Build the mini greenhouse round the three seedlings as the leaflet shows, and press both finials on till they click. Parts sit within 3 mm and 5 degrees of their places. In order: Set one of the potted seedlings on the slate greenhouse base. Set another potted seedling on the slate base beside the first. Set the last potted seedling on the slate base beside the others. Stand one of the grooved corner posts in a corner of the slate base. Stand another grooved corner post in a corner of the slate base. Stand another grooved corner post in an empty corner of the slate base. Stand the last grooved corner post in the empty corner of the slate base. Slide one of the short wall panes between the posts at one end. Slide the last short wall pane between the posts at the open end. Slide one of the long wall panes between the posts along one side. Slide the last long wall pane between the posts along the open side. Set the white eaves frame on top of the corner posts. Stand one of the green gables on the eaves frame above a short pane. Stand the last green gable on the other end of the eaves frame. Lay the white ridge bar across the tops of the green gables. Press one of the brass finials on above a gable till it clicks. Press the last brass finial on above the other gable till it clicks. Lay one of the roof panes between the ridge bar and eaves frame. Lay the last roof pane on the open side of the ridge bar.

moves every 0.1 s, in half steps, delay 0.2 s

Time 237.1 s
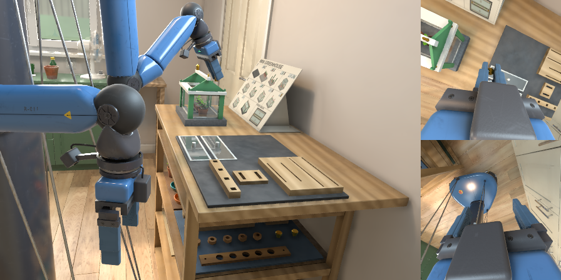C519 R470590366500600500495500400094e392531380 L510541547543587525551499414015e446541488

L478468595500480500500
L477472589503480500500
L481478574503484500500
L485488556500488500500
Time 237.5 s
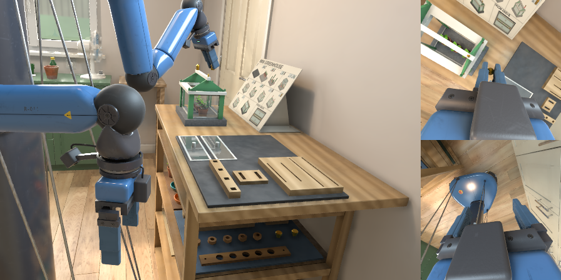C519 R470590366500600500495500400094e392531380 L505534569539587531564499423015e453538503

L490510536500492500500
L494530522
L498536509502498501500
L499528502
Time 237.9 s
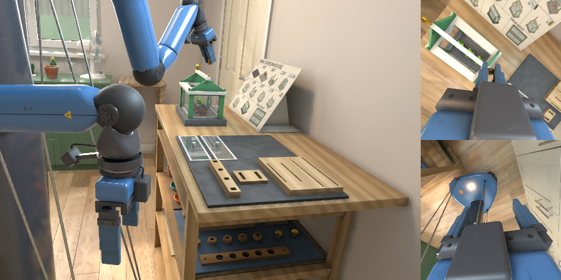C519 R470590366500600500495500400094e392531380 L503535580536587534570499428015e453537507

L501518498
L500508500
L500502500
L500502500
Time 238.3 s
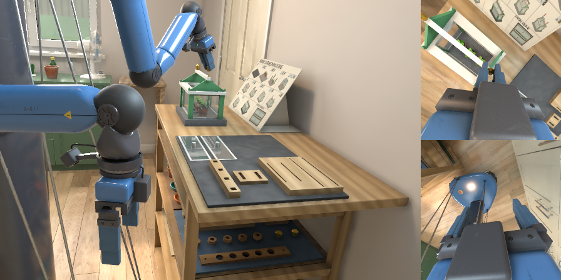C519 R470590366500600500495500400094e392531380 L503540581535587535570500429015e452538505

hold
hold
hold
hold
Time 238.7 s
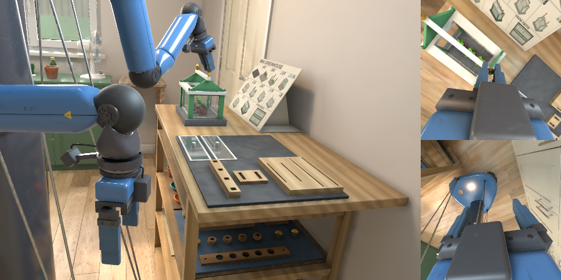C519 R470590366500600500495500400094e392531380 L503540581535587535570500429015e452538504

hold
L500500500
L498506499
L498510499499498502500
L500510500
L501510498
L501510498
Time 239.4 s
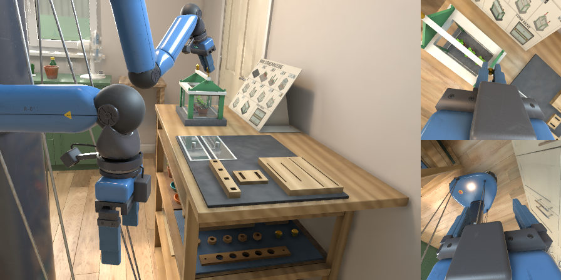C519 R470590366500600500495500400094e392531380 L503542581535587535571500429015e452538504

L500510500
L500510500
L500506500
L500502500
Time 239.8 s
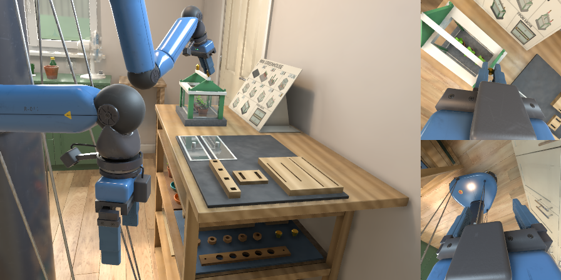C519 R470590366500600500495500400094e392531380 L503544581534587535571500429015e451539502

hold
hold
L500506500
L500510500
L500514500
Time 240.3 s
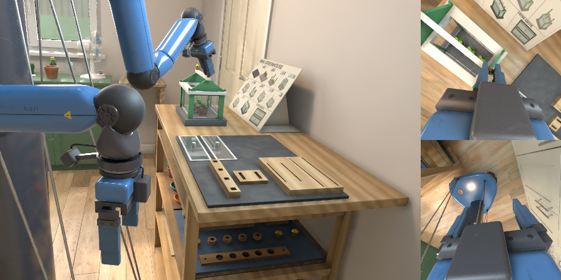C519 R470590366500600500495500400094e392531380 L503545581535587535571500429015e451539502

L500518503
L500518503
hold
hold
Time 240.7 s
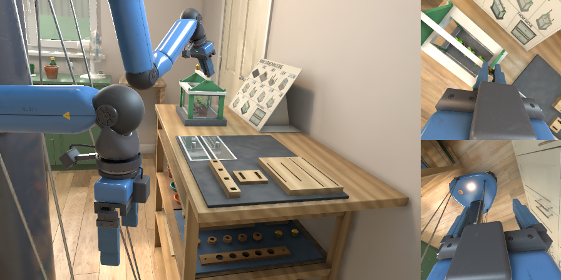C519 R470590366500600500495500400094e392531380 L503545581535586536571501429015e451539502

L502510501
L500504500
hold
L500502500497500500515
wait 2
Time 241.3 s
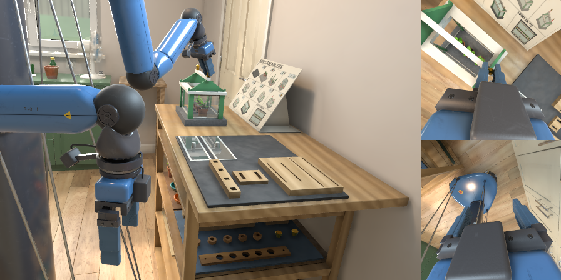C519 R470590366500600500495500400094e392531380 L503545581535587535571500429015e451539502

hold
hold
hold
hold
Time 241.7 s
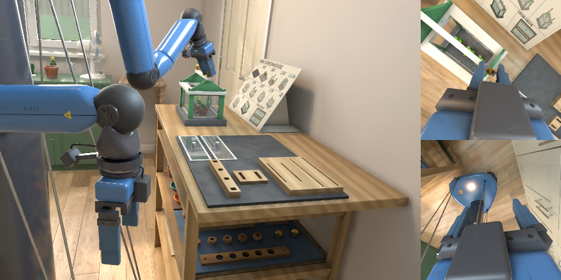C519 R470590366500600500495500400094e392531380 L503545581535587535571500429030e451539502

hold
L498488499
L495474496
L494460495
L494452495
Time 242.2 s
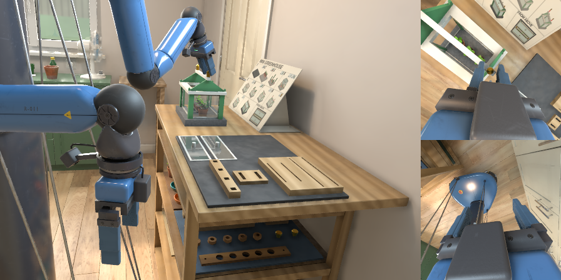C519 R470590366500600500495500400094e392531380 L502543580535587535571500429030e451538503

L498452493
L501458490
L502480483500496500500
L505506473500494500500
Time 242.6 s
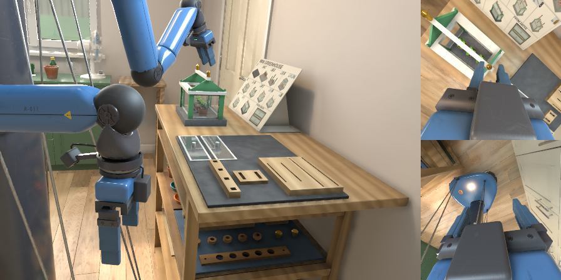C519 R470590366500600500495500400094e392531380 L502533579535587535571500429030e454537507

L510526458500492500500
L512538444500488500500
L514548430500486500500
L515556420500484500500
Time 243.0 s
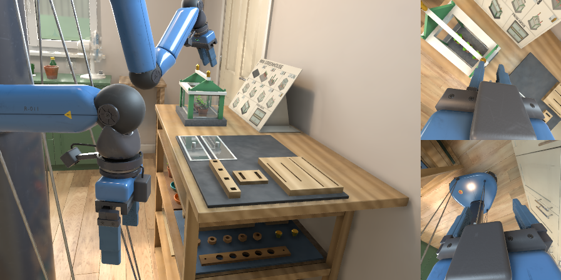C519 R470590366500600500495500400094e392531380 L503537570532587537576500435030e451539499

L515560417501484498500
L516560418501484498500
L515560420500482500500
L515562420500482500500
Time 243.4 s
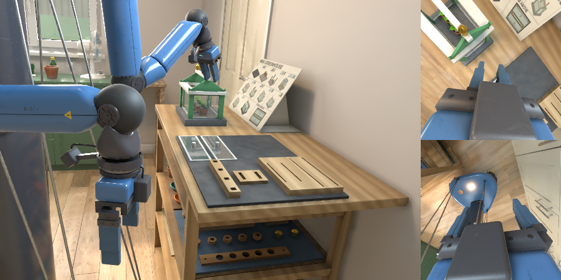C519 R470590366500600500495500400094e392531380 L506550552528587542583500444030e441542482

L516564421498484499500
L516566421498484499500
L515566423498484499500
L515566423498486499500
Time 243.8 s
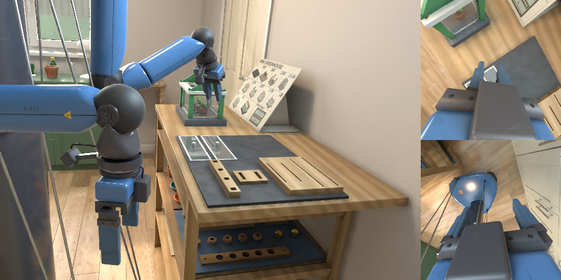C519 R470590366500600500495500400094e392531380 L509564534522587545590500456030e429541476

L514564424500484500500
L514564424500484500500
L513556434498486499500
L511548445498490499500
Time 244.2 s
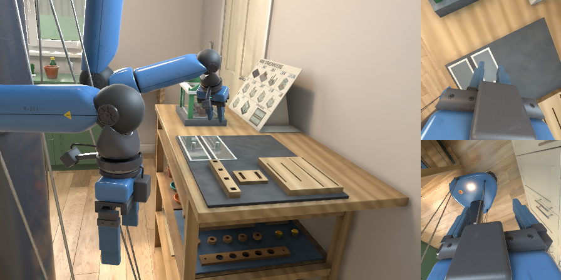C519 R470590366500600500495500400094e392531380 L512579517516586548594501467030e425541478

L507534461498492499500
L504522474
L502510489497498500500
hold
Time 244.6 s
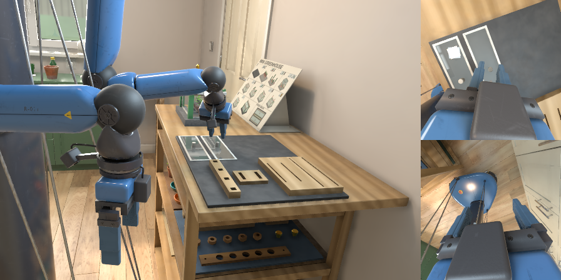C519 R470590366500600500495500400094e392531380 L513587508514586549596500473030e426541480

hold
L500498500500500500500
hold
hold
L500500500
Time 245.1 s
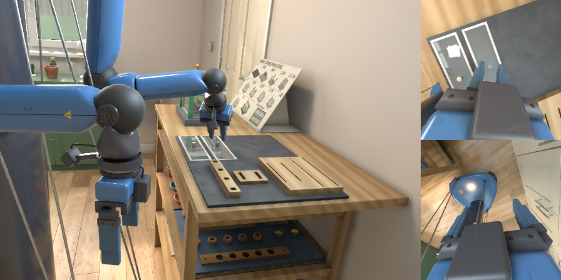C519 R470590366500600500495500400094e392531380 L514587508513587548596500474030e426541480

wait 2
L500506500
L502514501
L502522504
L502526507
L502522507
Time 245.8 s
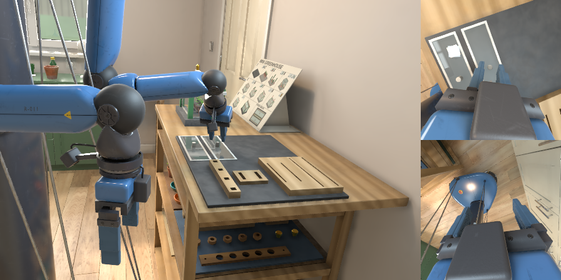C519 R470590366500600500495500400094e392531380 L514589508513587548596500474030e426541480

L502516504
L500508503
hold
hold
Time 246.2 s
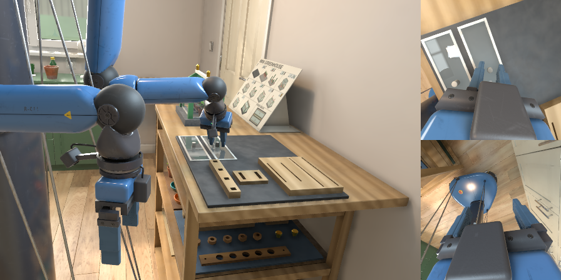C519 R470590366500600500495500400094e392531380 L514594509513587548596500474030e427541480

L500500500500500500470
hold
hold
hold
hold
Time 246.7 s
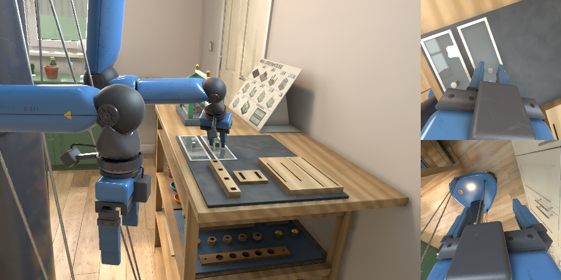C519 R470590366500600500495500400094e392531380 L514594510513587548596500474028e426541480

hold
hold
hold
L500486500
L500472500
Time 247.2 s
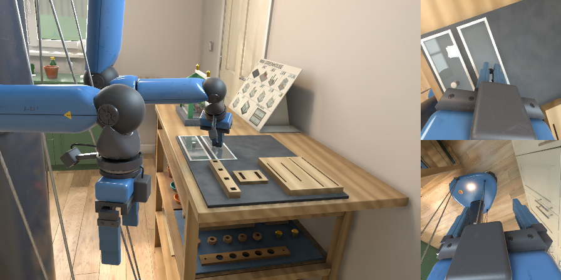C519 R470590366500600500495500400094e392531380 L514594510513587548596500474012e426541480

L503458503
L508448509
L519454524500498503500
L529464536
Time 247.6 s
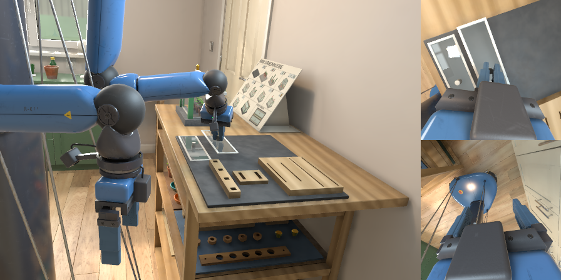C519 R470590366500600500495500400094e392531380 L515585510513587548596500474012e428541480

L539468553499500504500
L548468566499502504500
L552464575500500506500
L552460577500500506500
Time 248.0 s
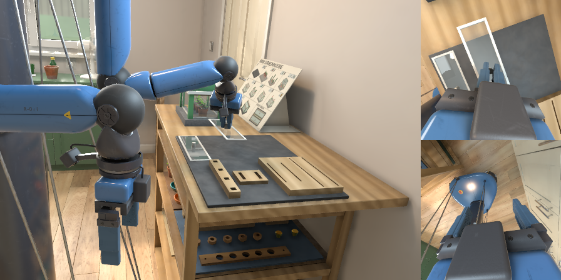C519 R470590366500600500495500400094e392531380 L523578521511587547596502474012e440542480

L548460579498502506500
L545460582498502506500
L541458584498500509500
L535458584498500509500
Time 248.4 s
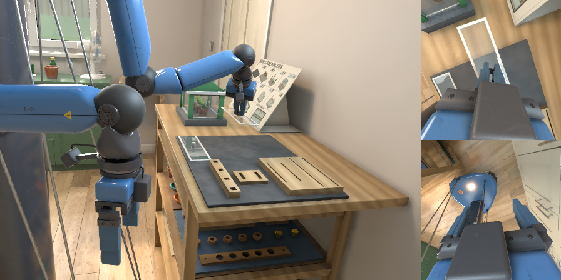C519 R470590366500600500495500400094e392531380 L535569539507589546596507473012e458540487

L524458588498500509500
L511458590498500511500
L495458591495502514500
L477462589495502517500
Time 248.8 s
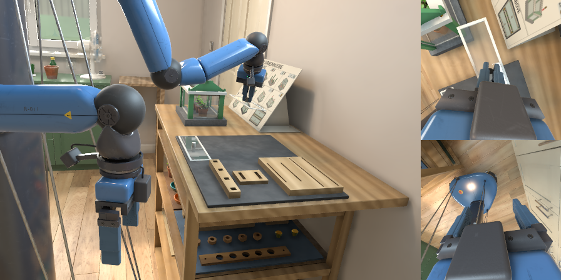C519 R470590366500600500495500400094e392531380 L541560558500590544595514473012e474533498

L462464586497500516500
L451464582495500517500
L443466580495500517500
L437468578497500519500
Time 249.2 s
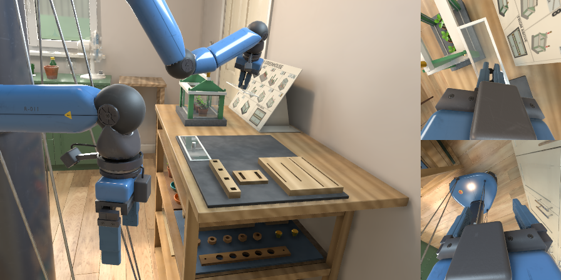C519 R470590366500600500495500400094e392531380 L534552578488591540592525471012e480527510

L434470575496500520500
L434470572496498520500
L433472567495498517500
L436476561497498516500
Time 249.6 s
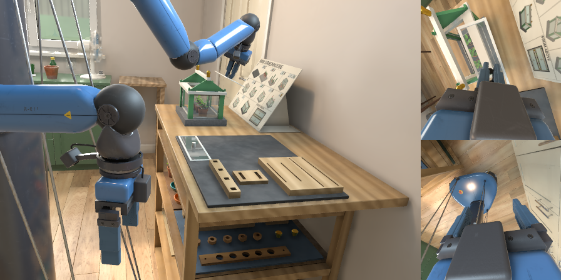C519 R470590366500600500495500400094e392531380 L520546595475589537588537470012e481521521

L449482549499498513500
L461492535499500510500
L475512523499500507500
L485532514
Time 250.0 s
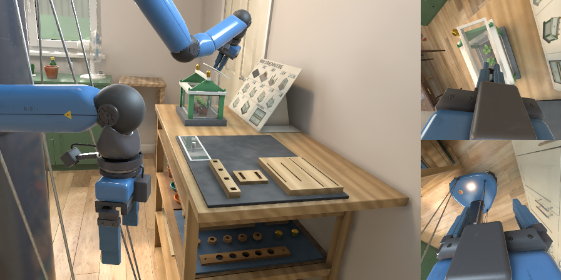C519 R470590366500600500495500400094e392531380 L509542606466587535584545470012e480517528

L493536505
L499528502
L500516500
L501508498
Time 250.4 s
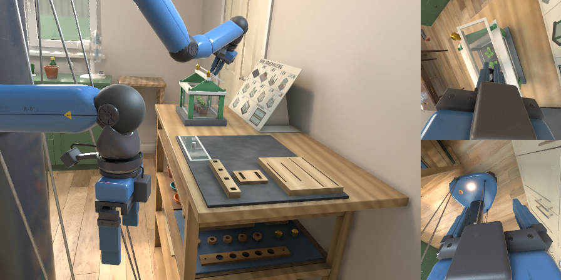C519 R470590366500600500495500400094e392531380 L507549608464587535584546470012e478518528

hold
L500500500
L500500500
hold
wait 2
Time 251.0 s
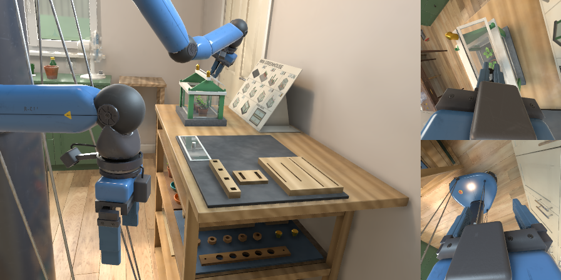C519 R470590366500600500495500400094e392531380 L507550608465587535584546470012e478518528

hold
L498502499
L498506499
L498508499
L498508499
L498510499
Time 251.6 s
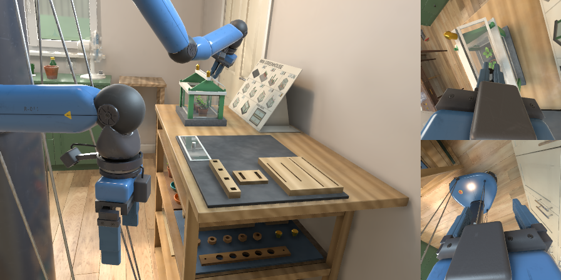C519 R470590366500600500495500400094e392531380 L507552608465587535584546470012e478519527

L500510500
L500508500
L500508500
L500506500
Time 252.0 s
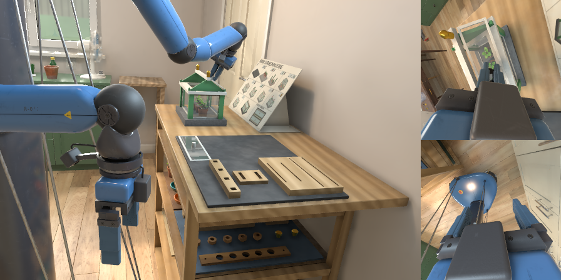C519 R470590366500600500495500400094e392531380 L506554608465587535584546470012e478519527

L500502500
hold
hold
L498500499500500500514
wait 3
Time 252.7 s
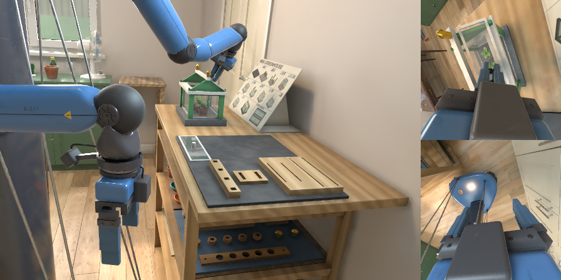C519 R470590366500600500495500400094e392531380 L506555608464587535583546470012e478519527

L499500502
hold
hold
hold
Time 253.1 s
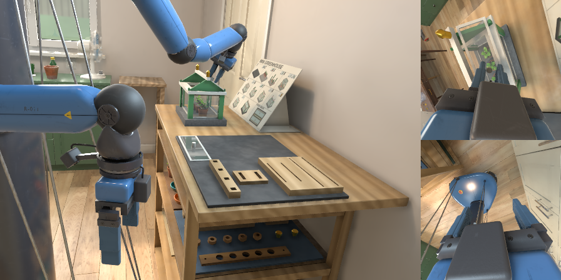C519 R470590366500600500495500400094e392531380 L506555608464587535583546470026e478519527

hold
L501488498
L504472495
L507454495507504498500
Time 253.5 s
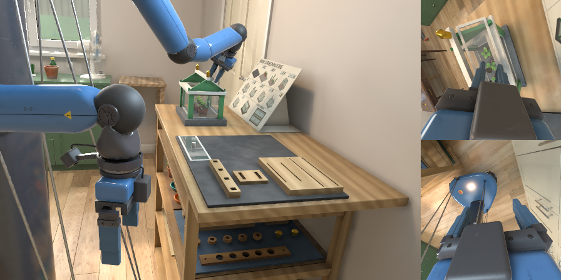C519 R470590366500600500495500400094e392531380 L506554608464587535584546470026e478519527

L505446494511506496504
L508458485510504495500
L512478474505502494500
L521500455504500493500
